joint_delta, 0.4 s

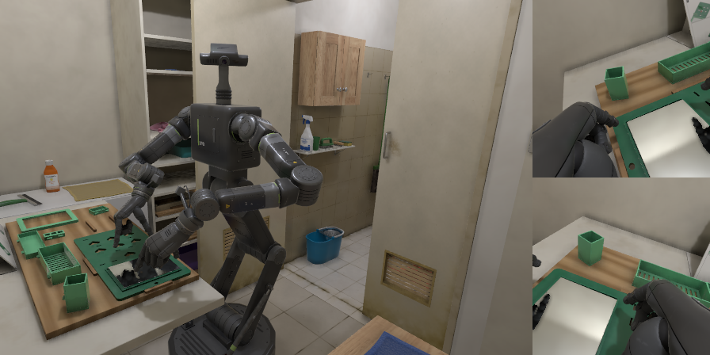R joints 54 6 -78 94 19 -75 93, 450 143 944, 1 39 -92, 100 -4 0, 70, tips 15 -12 123, 16 102 125, 6 43 75, -10 40 66, -21 39 59. L joints 18 67 -29 103 72 -44 27, 456 324 944, -1 -39 -92, -100 4 0, 71, tips 15 12 123, 15 -103 125, 6 -44 74, -10 -40 66, -22 -39 59. Torso joints 390. Base. Camera 820 1147 1426, -66 -70 -26, -73 68 3

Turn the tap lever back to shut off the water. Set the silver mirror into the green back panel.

R504499505505506491497499t500501500i500502499m500500500r500500500l500500500 L504504503504506494501501t500500500i500497499m500500500r500500500l500500499 B500500500
